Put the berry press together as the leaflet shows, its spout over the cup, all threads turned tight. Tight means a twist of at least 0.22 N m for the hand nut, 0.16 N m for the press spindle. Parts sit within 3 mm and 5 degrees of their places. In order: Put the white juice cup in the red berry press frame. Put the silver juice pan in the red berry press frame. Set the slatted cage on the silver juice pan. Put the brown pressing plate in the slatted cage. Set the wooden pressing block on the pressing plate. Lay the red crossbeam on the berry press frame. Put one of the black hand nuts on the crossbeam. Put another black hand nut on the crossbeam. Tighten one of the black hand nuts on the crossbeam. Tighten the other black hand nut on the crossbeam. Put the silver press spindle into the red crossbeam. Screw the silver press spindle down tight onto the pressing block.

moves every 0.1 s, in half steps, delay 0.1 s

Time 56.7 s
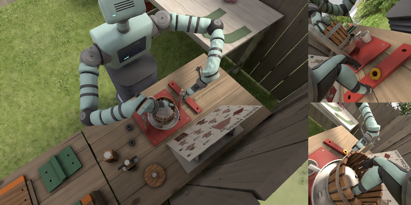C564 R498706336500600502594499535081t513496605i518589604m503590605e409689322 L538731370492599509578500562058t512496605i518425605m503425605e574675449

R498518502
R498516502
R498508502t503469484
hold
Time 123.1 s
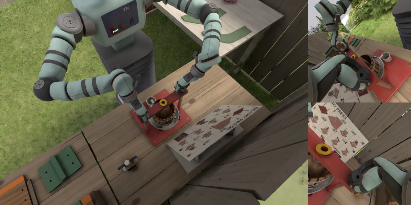C564 R475680319500600502550501413032t512517604i518562606m503562605e386638332 L522680352500600501586499551035t514484604i518437605m504437605e555642433

R500496504496566500500t500504500i500497500m500499500 L500496504498400500500t499502500i499497500m500497500
R500496504498522502500t500499500i500501500m500502500 L498496504498396500500t500503500i500496500m500496500e517466526
R498496504500470500500t500499500i500502500m500503500 L496496504500396500500i500497500
R498498502500428500500t501498500i500502500m500502500 L496496500500396500500t500502500
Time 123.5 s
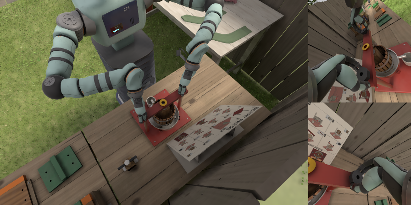C564 R476680320500600500517501401035t511516604i518564606m503564606e398634331 L523681353500600501528499596041t513487604i517433605m504433605e560635441

R496498500500410500500t500497500i500502500m501502500 L496496498498394500500t500502500i500499500
R496496500500406498500t500495500i500504500m501504500 L498496500498394500500i500501500
R498496500500406498500t500496500i500503500 L500496500500394500500i500501500
R500496500500406500500t501497500m500502500 L500498500500394500500t500497500i500503500m500503500
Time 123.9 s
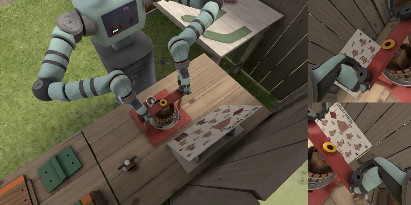C564 R475680320499600500575501433042t512513604i518567606m503567606e385639332 L522680353499600500451499587044t513489604i517432605m504432605e557628435

R500498500500406500500 L500498502500394498500t500495500i500505500m500505500
R500498502500406498500 L500496502502400498500m500505500
R500496502500408498500 L500494502502436498500t500495500i500505500m500505500
R500496502500406500500e542526497 L500494504500474498500t500494499m500502499
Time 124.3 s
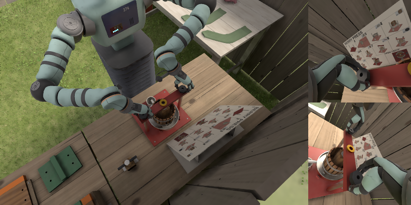C564 R475680319500600500600500498045t513511604i518568606m503568606e381642333 L522680352500600500405500531036t513485605i517436605m504437605e544619420

R501496506500406500500 L500496504500496500500t502479495i500514497m500507498
R503496508500406500500t500503500i500497500m500497500 L501498506502510500500t504465487i499523493m500512496
R503496506500406500500t500506500i500495500m500495500 L501498506502548500500t504464485i499524492m500513496
R500496504500412500500i500494500m500494500 L500498504500584502500t503465486i500524492m500514496
